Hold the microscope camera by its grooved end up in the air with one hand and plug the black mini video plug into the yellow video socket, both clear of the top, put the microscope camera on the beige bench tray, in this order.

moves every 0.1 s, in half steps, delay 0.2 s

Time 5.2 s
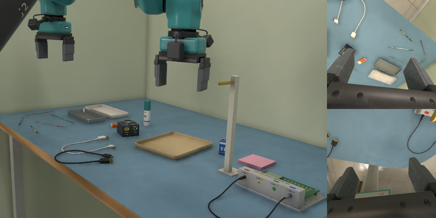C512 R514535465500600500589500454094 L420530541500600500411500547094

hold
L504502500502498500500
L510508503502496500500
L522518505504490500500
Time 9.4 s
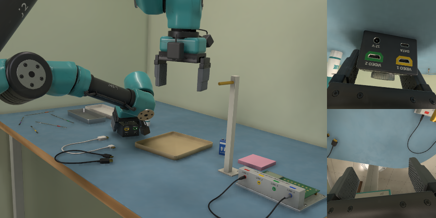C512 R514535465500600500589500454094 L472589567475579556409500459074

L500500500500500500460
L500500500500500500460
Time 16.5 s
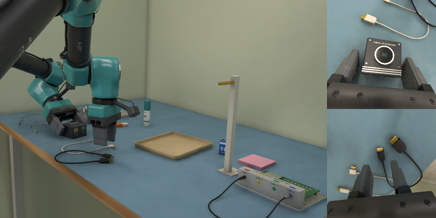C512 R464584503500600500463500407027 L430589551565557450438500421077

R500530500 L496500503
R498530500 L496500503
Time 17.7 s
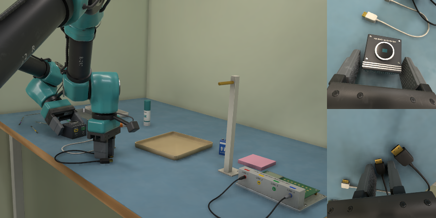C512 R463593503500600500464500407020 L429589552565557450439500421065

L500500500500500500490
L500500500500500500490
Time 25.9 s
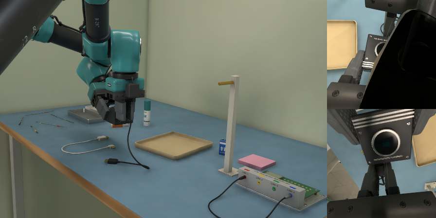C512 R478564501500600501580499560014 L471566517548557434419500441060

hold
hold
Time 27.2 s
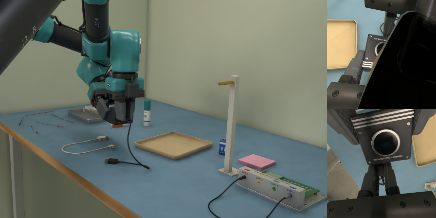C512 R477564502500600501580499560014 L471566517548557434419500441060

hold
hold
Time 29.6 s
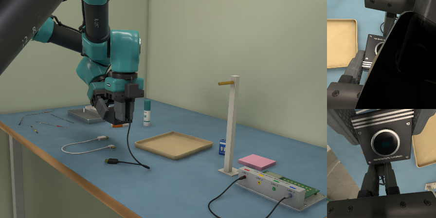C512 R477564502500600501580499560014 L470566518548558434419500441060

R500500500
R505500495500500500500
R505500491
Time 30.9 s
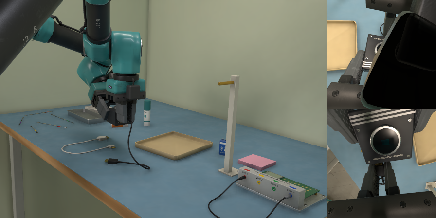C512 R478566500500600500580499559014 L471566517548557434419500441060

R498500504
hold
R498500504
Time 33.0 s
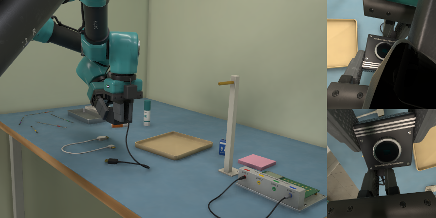C512 R476566504499600501580500560014 L470566518548558434419500441060

hold
hold
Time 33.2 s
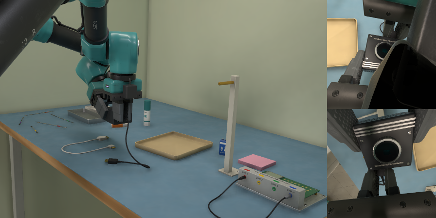C512 R475566504499600502580500560014 L470566519548558434419500441060

R495500507
R500500500500500498500
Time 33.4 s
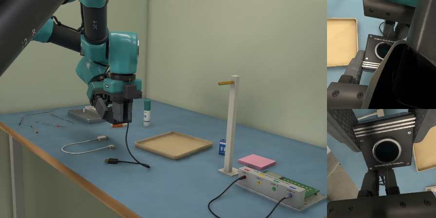C512 R475566504499600502580500560014 L470566519548558434419500441060

R505500491498500498500
R507500489498500498500
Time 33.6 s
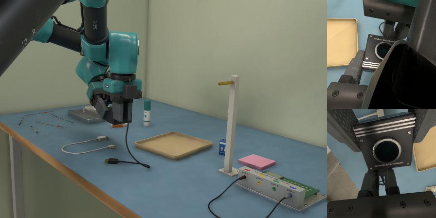C512 R476566504499600501580500560014 L470566518548558434419500441060

R507500491
R505500495
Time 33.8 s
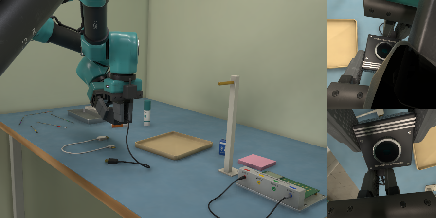C512 R476566503500600501580499560014 L471566517548557434419500441060

R502500496
hold
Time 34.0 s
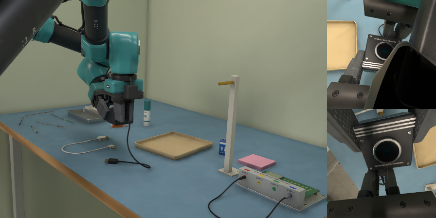C512 R477566502501600501580499560014 L472566516548557433419500441060

hold
R500500500
R498500502498500500522
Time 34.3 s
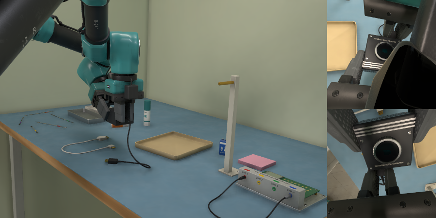C512 R477566502501600501580499560014 L472566516548557433419500441060

R498500502
hold
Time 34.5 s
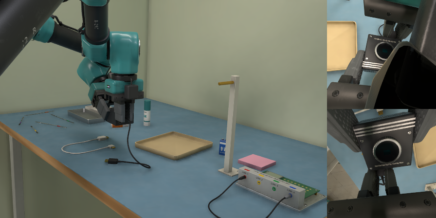C512 R477566502501600500580499560017 L471566517548557434419500441060

hold
hold
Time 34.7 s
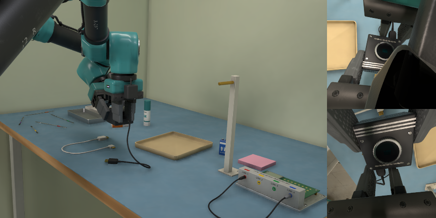C512 R477566502501600500580499560035 L471566517548557434419500441060

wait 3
R502494498
R505486495
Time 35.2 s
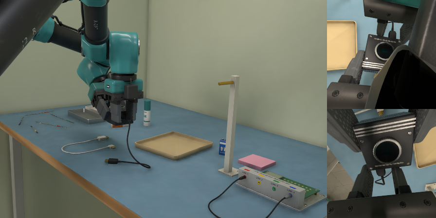C512 R477566502501600500580499560036 L471566517548557434419500441060

R510476485
R515468476
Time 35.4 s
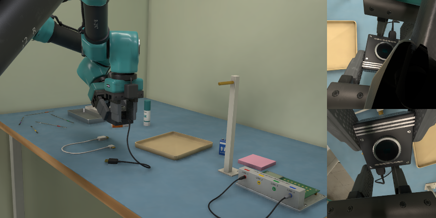C512 R477564502501600500580499560036 L471566517548557434419500441060

R525462461
R535462446
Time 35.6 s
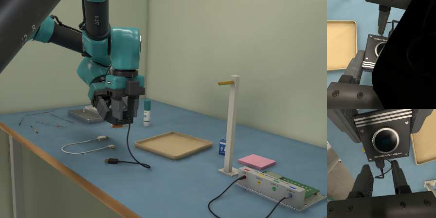C512 R479560498501600500580499560036 L471566517548557434419500441060

R542464433 L510500503500496500500
R543468425 L521504507500490500500
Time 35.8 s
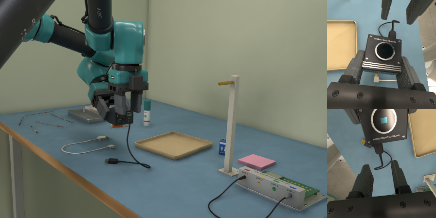C512 R483556493501600500580499560036 L471566517548557434419500441060

R548470417 L539510513500480500500
R548470419 L554514519498472500500
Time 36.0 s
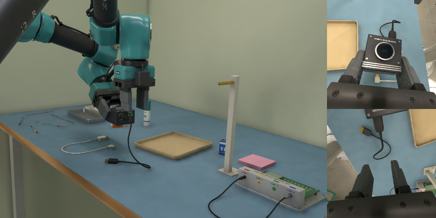C512 R489552483501600500580499560036 L475567518552557436422500437060

R543472427 L568516522498468500500
R538478436 L573518527500464498500
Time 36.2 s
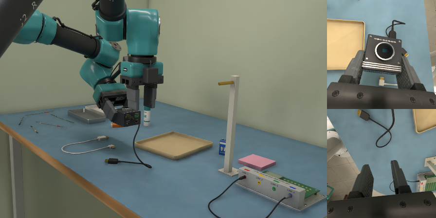C512 R493550476501600500580499560036 L479568519557557441428500431060

R528484453 L577518527500462498500
R515490472 L575518527500462500500
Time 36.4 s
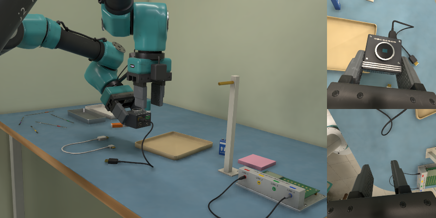C512 R497547469501600500580499560036 L487570522564557448437500422060

R508496487 L573520527500464500500
R502498496 L569522526500466498500
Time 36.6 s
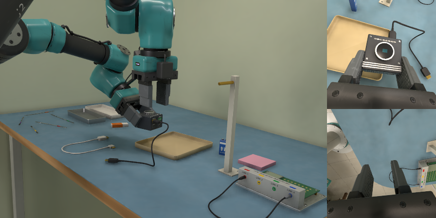C512 R499546466501600500580499560036 L496573525570557458449500414060

L552530518500472498500
L537538512500480498500
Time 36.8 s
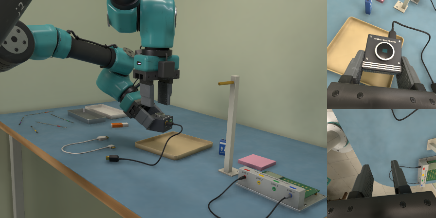C512 R499545465501600500580499560036 L505576529576557469462500407060

L521544509500490500500
L508546503500496500500
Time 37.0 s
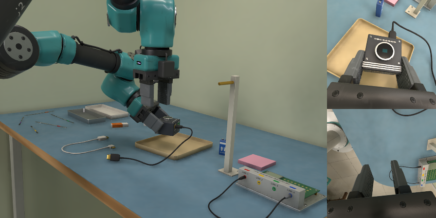C512 R499545465501600500580499560036 L507579530578557473467500405060

L500536502
L500526502
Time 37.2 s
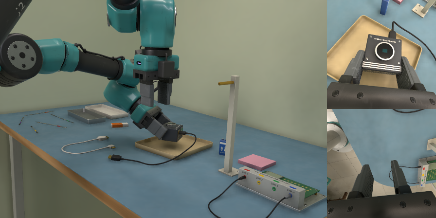C512 R499546465501600500580499560036 L508585530578557474469500405060

L500514500
L500506500
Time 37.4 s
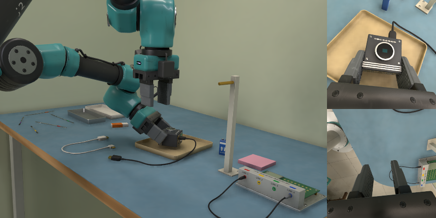C512 R499546465501600500580499560036 L508587530578557475469500405060

L500502500
hold
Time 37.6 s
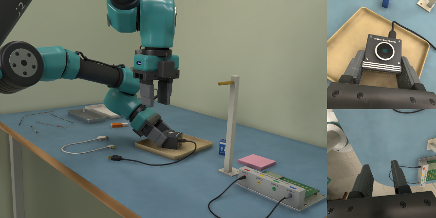C512 R499546465501600500580499560036 L508588530578557475469500405060

hold
L500502498500500500522
hold
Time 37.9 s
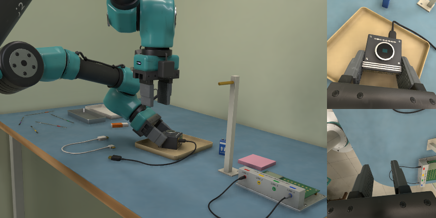C512 R499546465501600500580499560036 L508588530578557475469500405060

hold
hold
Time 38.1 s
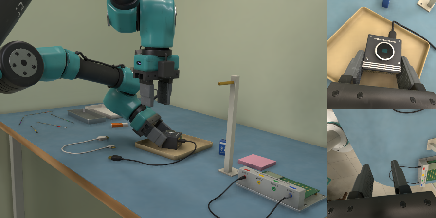C512 R499546465501600500580499560036 L508588530578557475469500405073

hold
hold
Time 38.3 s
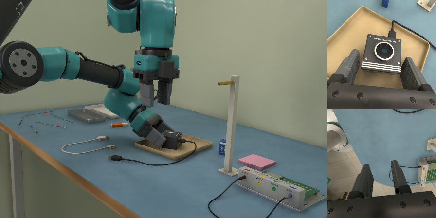C512 R499546465501600500580499560036 L508588530578557475469500405081

L498496502
L494488503
L485476504
